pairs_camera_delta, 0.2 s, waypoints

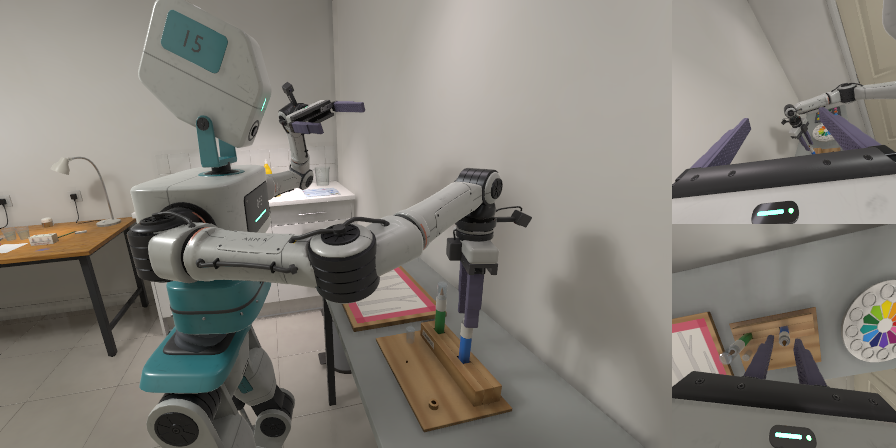R 264 180 632, 6 95 30, -12 30 -95, 38. L 10 -267 793, 59 29 -76, -76 52 -39, 128. Base. Camera 1374, -4 -95 -30

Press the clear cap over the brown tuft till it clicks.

R: position x=-12 y=-24 z=-4 rotation rx=+0.1 ry=-1.5 rz=-5.4 | L: position x=+0 y=+0 z=+0 | base forward=+0 left=+0 turn_left=+0.0
